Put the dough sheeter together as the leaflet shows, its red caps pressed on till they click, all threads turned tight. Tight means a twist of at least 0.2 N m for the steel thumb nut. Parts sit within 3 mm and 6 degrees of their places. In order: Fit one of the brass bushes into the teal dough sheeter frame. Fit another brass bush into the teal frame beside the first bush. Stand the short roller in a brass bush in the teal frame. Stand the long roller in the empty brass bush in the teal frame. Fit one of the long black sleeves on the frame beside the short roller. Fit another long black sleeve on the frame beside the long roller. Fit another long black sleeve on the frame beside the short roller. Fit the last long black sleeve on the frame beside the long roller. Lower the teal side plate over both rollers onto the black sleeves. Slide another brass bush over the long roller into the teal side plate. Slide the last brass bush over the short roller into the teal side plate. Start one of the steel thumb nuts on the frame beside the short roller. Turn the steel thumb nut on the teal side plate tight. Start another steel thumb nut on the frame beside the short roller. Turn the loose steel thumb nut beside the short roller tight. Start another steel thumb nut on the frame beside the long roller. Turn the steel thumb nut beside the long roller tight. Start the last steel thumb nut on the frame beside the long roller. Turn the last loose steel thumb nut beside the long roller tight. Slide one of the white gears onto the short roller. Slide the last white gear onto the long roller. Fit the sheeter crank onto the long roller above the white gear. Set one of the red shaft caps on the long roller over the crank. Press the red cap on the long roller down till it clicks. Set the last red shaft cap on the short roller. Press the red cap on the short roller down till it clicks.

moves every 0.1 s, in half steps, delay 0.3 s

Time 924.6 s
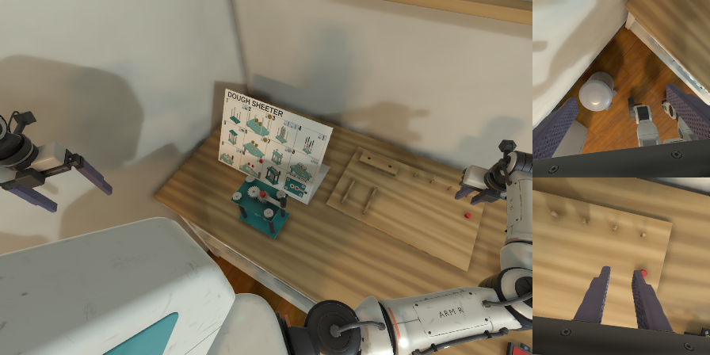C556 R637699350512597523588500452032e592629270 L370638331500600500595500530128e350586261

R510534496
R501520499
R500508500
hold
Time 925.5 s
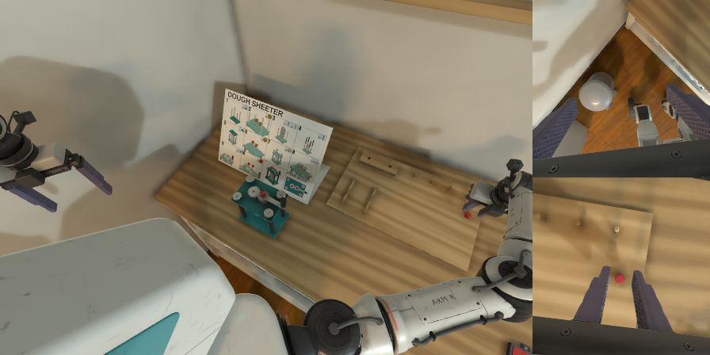C556 R647712347515596523585500447032e591630274 L370638331500600500595500530128e350586261

R500522500
R501518499
R500512500
R500506500
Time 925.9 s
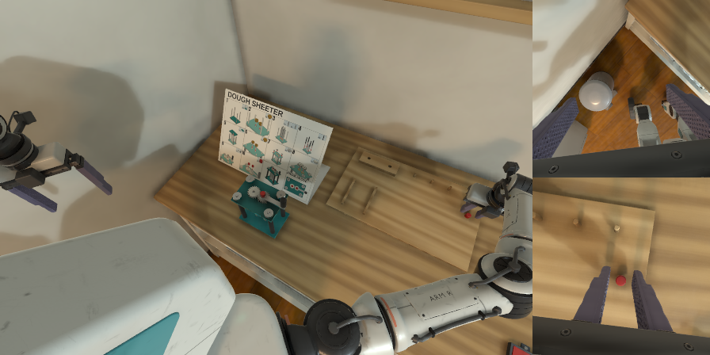C556 R647716347515596523585500447032e590631276 L370638331500600500595500530128e350586261

hold
R500500500
hold
hold
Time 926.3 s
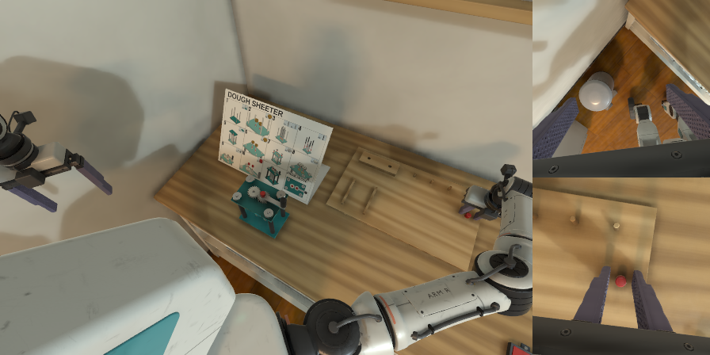C556 R647718347515596523585500447032e590631277 L370638331500600500595500530128e350586261

R500500500500500500468
hold
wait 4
R500492500
R500478500
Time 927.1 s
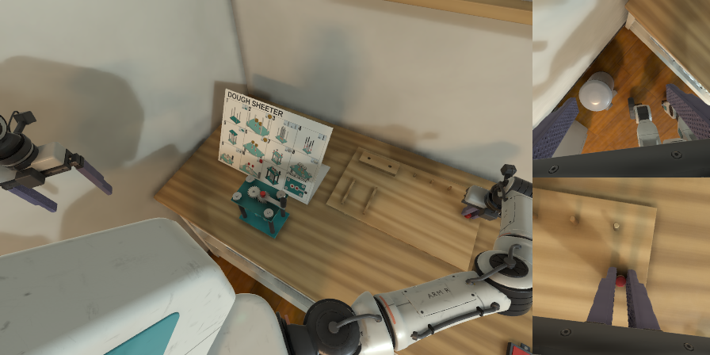C556 R647718347515596523585500447015e590631277 L370638331500600500595500530128e350586261

R492464500500498500500
R479450501
R459438503500494500500e509498456 Le499500501
R435434503499488501500
